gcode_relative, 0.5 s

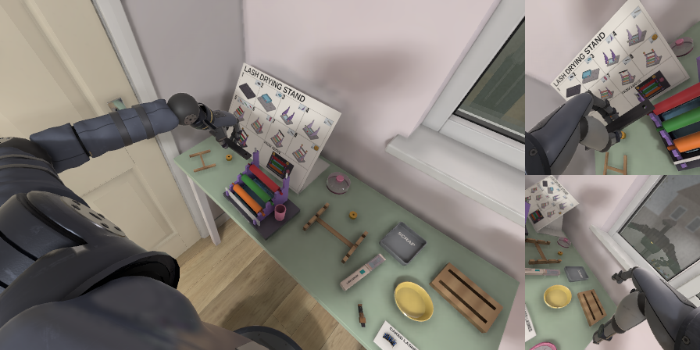R 378 -329 228, 32 12 -94, 88 32 34, 96, tips 15 -12 123, 24 105 125, 7 107 126, -10 40 66, -21 39 60. L 525 431 169, 8 5 -100, -99 14 -7, 17, tips 15 -31 124, 24 -63 125, 6 -63 125, -10 -42 56, -22 -42 51. Base. Head 33 51. Camera 113 41 703, 52 34 -78, 54 -84 0

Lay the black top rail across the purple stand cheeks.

T2 G91 G1 X9.6 Y-107.6 Z29.2 A-2.1 B0.4 C-5.6 S2.1
